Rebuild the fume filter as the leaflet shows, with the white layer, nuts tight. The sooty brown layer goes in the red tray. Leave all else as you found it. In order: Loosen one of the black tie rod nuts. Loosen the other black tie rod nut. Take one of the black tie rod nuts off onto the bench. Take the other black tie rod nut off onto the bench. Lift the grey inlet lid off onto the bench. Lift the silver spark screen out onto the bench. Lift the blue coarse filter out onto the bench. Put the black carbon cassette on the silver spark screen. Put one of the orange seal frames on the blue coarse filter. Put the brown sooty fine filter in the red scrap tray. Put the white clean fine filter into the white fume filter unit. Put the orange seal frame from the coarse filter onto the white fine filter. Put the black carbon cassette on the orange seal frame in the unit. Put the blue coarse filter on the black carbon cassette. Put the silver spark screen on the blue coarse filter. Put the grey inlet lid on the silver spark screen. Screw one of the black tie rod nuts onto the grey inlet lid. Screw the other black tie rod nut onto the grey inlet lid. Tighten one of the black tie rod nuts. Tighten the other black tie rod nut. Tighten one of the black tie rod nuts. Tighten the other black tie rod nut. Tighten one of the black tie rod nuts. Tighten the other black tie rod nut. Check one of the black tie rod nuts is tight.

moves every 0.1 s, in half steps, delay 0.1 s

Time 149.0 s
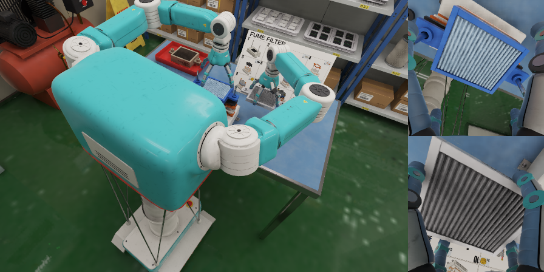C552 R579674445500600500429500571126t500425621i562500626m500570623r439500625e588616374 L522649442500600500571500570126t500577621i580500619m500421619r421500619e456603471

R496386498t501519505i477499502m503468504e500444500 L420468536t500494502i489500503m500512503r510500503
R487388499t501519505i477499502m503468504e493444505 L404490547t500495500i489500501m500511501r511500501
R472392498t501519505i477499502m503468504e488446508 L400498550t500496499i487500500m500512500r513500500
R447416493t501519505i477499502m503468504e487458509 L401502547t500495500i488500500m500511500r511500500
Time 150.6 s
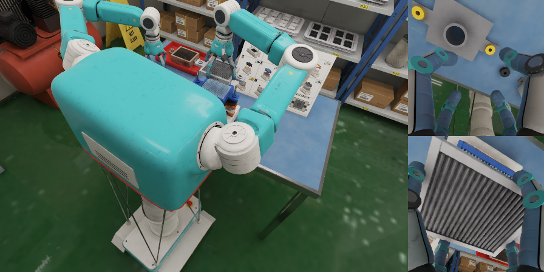C552 R524642442500600499429501570126t500425621i562500626m500570623r439500625e571596389 L453671478500600499571501570068t500544623i538500623m500462623r462500623e382609477

R494526499t501520505i478499502m504467504r524499501 L454568522t500498500i503500500m500497500r497500500
R500522500t501520505i478499502m505467504r524499501 L467548516
R500516500t501520506i478499502m505467504r524499502 L480526509
R501514497t501520506i478499502m505467504r524499502 L491512504
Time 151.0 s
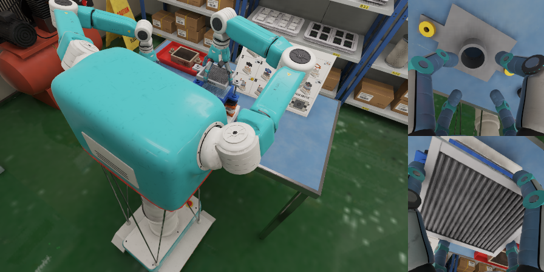C552 R523648442500600500429500570126t500425621i562500626m500570623r439500625e571598389 L445684483500600500571500571064t500539623i538500623m500462623r462500623e375613474

R501512497t501520506i478499502m505467504r524499502
Rt501520505i479499502m505467504r524499501
Rt501520505i478499502m505467504r524499501
Rt501520505i478499502m505467504r524499501
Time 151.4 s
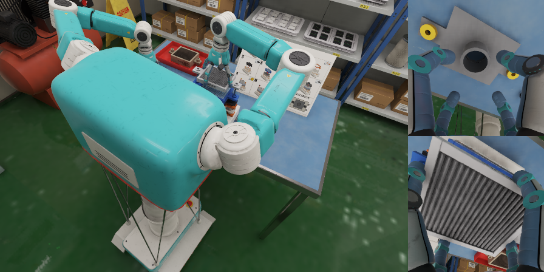C552 R523651442500600500429500570126t500425621i563500626m500570623r439500625e571600389 L444686483500600500571500571067t500540623i541500623m500459623r459500623e374613473

Rt501520505i478499502m505467504r524499501
R499498498t502520505i478499502m505467504r524499501 L499498498
R499506498t502520505i478499502m505467504r523499501 L499508498
R499516498t502520505i478499502m505467504r523499501 L499520498
R499528498t502520505i478499502m505467504r523499501 L499536498
R499536498t502521505i478499502m505467504r523499501 L499546498
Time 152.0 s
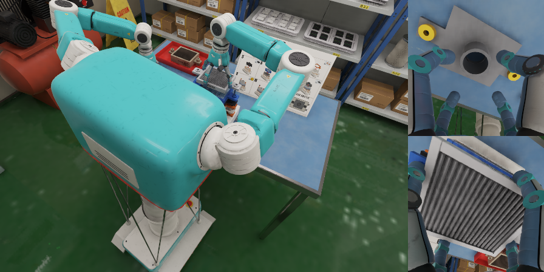C552 R523652442500600500429500570126t500425621i563500626m500570623r439500625e571601389 L444688483500600500571500571067t500540623i541500623m500459623r459500623e375614473

R499530498t502521506i478499502m505467504r523499502 L499546498
R499520498t502521506i478499502m505467504r523499502 L497540499
R499514498t502521506i478499502m505467504r523499502 L497532499
R499512498t501515505i484499502m503475505r517499502 L500524500t500496500i496500500m500504500r504500500
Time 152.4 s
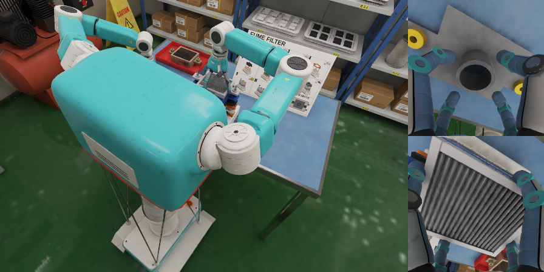C552 R523659442500600500429500570126t500425621i562500626m500570623r439500625e572605390 L444698483500600500571500571067t500540623i541500623m500459623r459500623e376620474

R499506498t500505502i495500501m501492502r506500501 Lt500488500i488500500m500512500r512500500
R499500498502498499500t500499500i501500500m500501500r499500500 L499502498t500488500m500512500
Rt500498499i502500500m500502500r498500500 Lt500490500i489500500m500511500r511500500
R500498500500500500500t500497499i503500500m500503499r497500500 Lt500495499i494500499m500506499r506500499
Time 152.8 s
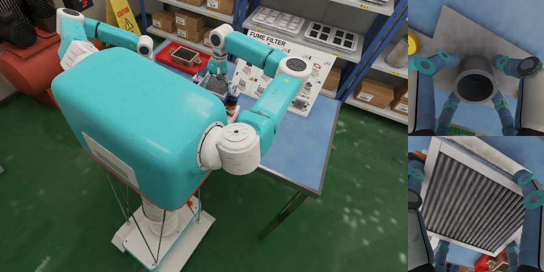C552 R523661442500600500429500570126t500423621i564500625m500571623r438500625e572606390 L444701483500600500571500571050t500531623i532500623m500468623r468500623e376622474

Rt500497499i504500500m500503499r496500501 Lt500490496i487500495m500514495r514500495
R499498498500502500500t500491494i514500494m500512493r484500494 Lt500484493i479500491m500523490r522500490
Rt500490493i516500492r483500492 Lt500484493i477500490m500524489r523500490
Rt500495496i514500492r485500492 Li478500491
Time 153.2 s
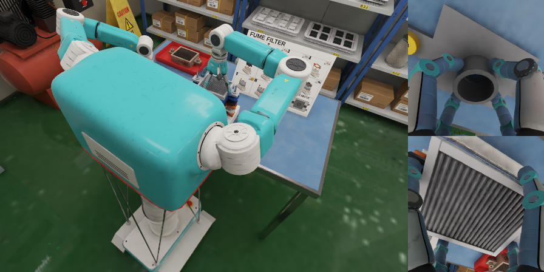C552 R523661442500600500429500570126t500418619i570500624m500576621r431500625e571606390 L444701483500600500571500571043t500527623i528500622m500471623r471500622e376622474

Rt500500499 L499490498
Rt500503501i504500497m500501499r495500497 L499482498m500523490
Rt500502501 L502474499e498484501
L501470497e501482502
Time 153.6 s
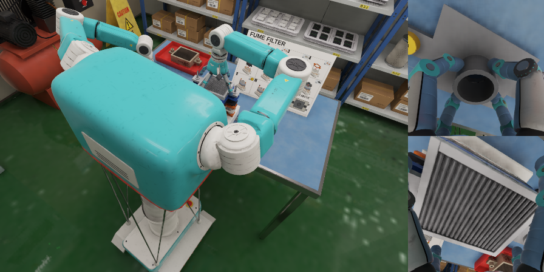C552 R523661442500600500429500570126t500414615i583500617m500585616r417500617e572606390 L444700483500600500571500571042t500527623i528500622m500471622r472500622e376621474

L501462497e498476501
L499456498
L499460498
L499472498
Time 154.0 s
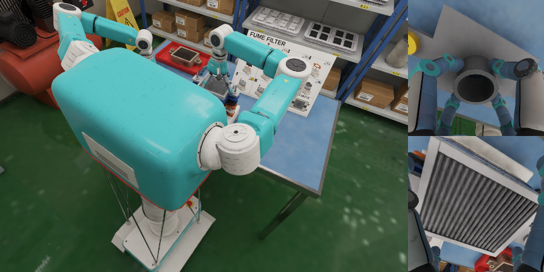C552 R523662442500600500429500570126t500415615i584500616m500584616r415500616e572607390 L444693483500600500571500571042t500527623i528500622m500471622r472500622e375616474

L499484498
hold
hold
R499484498 L503488498
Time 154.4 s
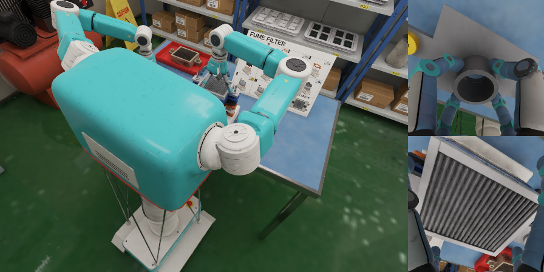C552 R523661442500600500429500570126t500415615i584500616m500584616r415500616e572606390 L444690483500600500571500571042t500527623i528500622m500471622r472500622e375615474

R499466498 L508478494
R501438497 L516460489
R504418492500498500500t500504503i496500503m500497503r506500504 L521444485
R525420476500490500500t500512507i488500507m500489507r514500507e521454478 L531424481
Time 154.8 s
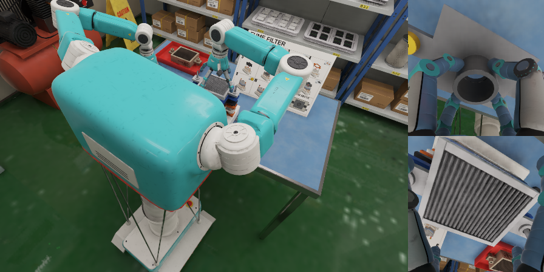C552 R523655442500600500429500570126t500415616i584500616m500584616r415500616e571603390 L446686482500600500571500571042t500527623i528500622m500471622r472500622e376613474

R549438454500482500500t500512507i488500507m500488507r514500506 L538410478500502500500
R570466437500476500500t500511505i488500505m500486505r513500504 L543402475
R582492426500474500500t500507502i489500502m500487502r510500501 L543398475
R586502424500472500500t500506501i488500501m500489501r513500501 L543396475
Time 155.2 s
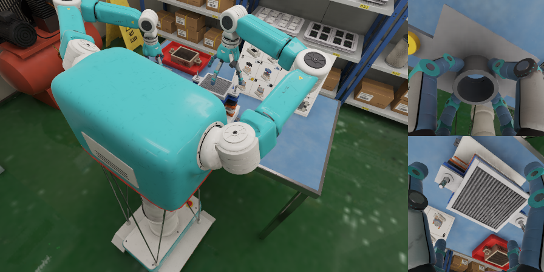C552 R532642434500600500421500562126t500427623i573500623m500573622r429500623e580596381 L454669478500600501571500570042t500527623i528500622m500471622r472500622e381608477

R585504422500470500500t500504500i488500500m500488500r512500500 L543398475499500498500
R583506423499470498500t500505500i489500500m500488500r512500500 L550404470
R582516426499468498500t500509500i489500500m500488500r511500500e550508407 L559412466
R572540435500456500500t500510500i489500500m500488500r512500500 L569432462
